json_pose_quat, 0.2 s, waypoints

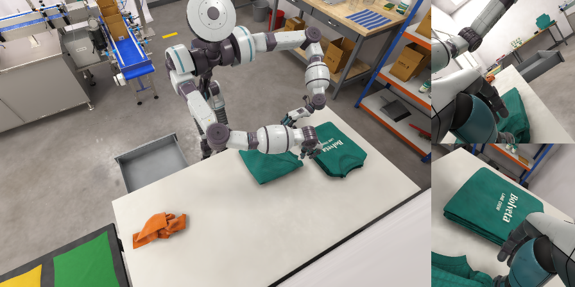R 719 280 919, 0 -18 -98, 11 98 -18, 26, tips 21 35 153, 30 81 154, 6 81 154. L 476 312 901, 1 -44 -90, 0 90 -44, 26, tips 21 -35 153, 30 -81 154, 6 -81 155. Base. Camera 1179 -477 2094, -54 23 -81, 44 89 -5
{"right": {"position": [0.719, 0.280, 0.919], "rotation": [0.003, 0.054, 0.994, -0.090], "gripper": 0.026, "thumb": [0.021, 0.035, 0.153], "index": [0.030, 0.081, 0.154], "middle": [0.006, 0.081, 0.154]}, "left": {"position": [0.476, 0.312, 0.901], "rotation": [0.003, -0.002, 0.974, -0.228], "gripper": 0.026, "thumb": [0.021, -0.035, 0.153], "index": [0.030, -0.081, 0.154], "middle": [0.006, -0.081, 0.155]}, "base": [0.000, 0.000, 0.000]}

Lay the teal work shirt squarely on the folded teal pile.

{"right": {"position": [0.710, 0.240, 0.959], "rotation": [0.000, 0.093, 0.994, -0.062], "gripper": 0.027, "thumb": [0.021, 0.034, 0.154], "index": [0.030, 0.082, 0.154], "middle": [0.006, 0.082, 0.154]}, "left": {"position": [0.485, 0.307, 0.936], "rotation": [0.001, -0.003, 0.989, -0.147], "thumb": [0.022, -0.034, 0.153], "index": [0.030, -0.082, 0.154]}}
